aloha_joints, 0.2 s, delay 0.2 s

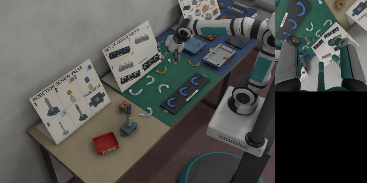R joints 0 -13 123 -13 46 31, 513 -37 359, 41 -16 -90, 82 -37 44, 77, tips 0 -53 147, 42 -14 147, 25 35 147, -25 35 147, -42 -14 147. Torso joints 670. Base. Camera -34 1264 1512, 34 -61 -72, -87 -49 0
[-0.005, -0.230, 2.154, -0.223, 0.806, 0.541, 0.49, 0.000, -0.053, 0.147, 0.042, -0.014, 0.147, 0.025, 0.035, 0.147, -0.025, 0.035, 0.147, -0.042, -0.014, 0.147, 0.670, 0.000, 0.000, 0.000]

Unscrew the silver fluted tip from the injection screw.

[-0.103, -0.177, 2.126, -0.006, 0.756, 0.944, 0.26, 0.000, -0.032, 0.142, 0.018, -0.006, 0.139, 0.011, 0.016, 0.139, -0.011, 0.016, 0.139, -0.019, -0.006, 0.139, 0.670, 0.000, 0.000, 0.000]
